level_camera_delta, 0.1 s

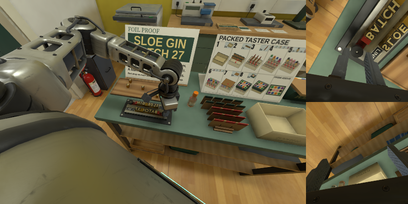R 418 199 -43, 0 100 0, -85 0 52, 110. L 54 394 257, 0 100 0, -19 0 98, 29. Base. Head 31 52. Camera 455, 0 79 62, 100 0 0

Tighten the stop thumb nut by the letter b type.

R500500500 L500463498500469500540 B500500500 E500500
